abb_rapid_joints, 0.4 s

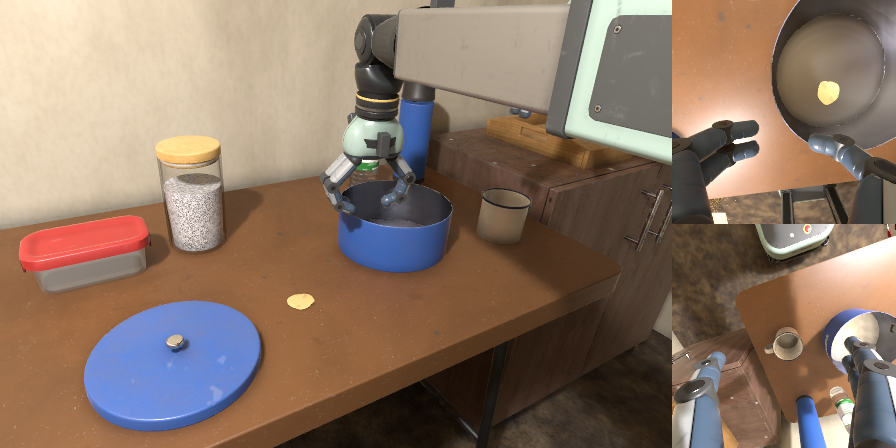R joints 6 102 143 0 -102 -81, 597 -224 266, 0 0 -100, 25 97 0, 126, tips 0 -75 146, 12 74 147, -12 74 147. L joints -9 86 215 0 -84 87, 687 65 110, 4 -1 -100, -21 -98 0, 48, tips 0 33 129, 12 -32 131, -12 -32 131. Torso joints 624. Camera 163 433 412, 76 -46 -46, -50 -87 4
T_ROB_R: MoveAbsJ [5.6,102.0,142.6,0.0,-102.2,-80.9], vmax, fine, tool0;
T_ROB_R: g_MoveTo 126.1;
T_ROB_R: Set_thumb [0.0,-74.9,145.6];
T_ROB_R: Set_index [11.5,73.6,146.7];
T_ROB_R: Set_middle [-11.5,73.6,146.7];
T_ROB_L: MoveAbsJ [-9.3,86.4,215.5,0.2,-83.8,87.1], vmax, fine, tool0;
T_ROB_L: g_MoveTo 47.6;
T_ROB_L: Set_thumb [0.0,32.7,129.5];
T_ROB_L: Set_index [11.5,-31.9,130.6];
T_ROB_L: Set_middle [-11.5,-32.0,130.6];
Set_torso [623.9];

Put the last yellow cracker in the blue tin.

T_ROB_L: MoveAbsJ [-0.7,82.7,190.3,-0.1,-82.1,80.2], vmax, fine, tool0;
T_ROB_L: Set_thumb [0.0,32.8,129.5];
T_ROB_L: Set_index [11.5,-31.8,130.7];
T_ROB_L: Set_middle [-11.5,-32.6,130.6];
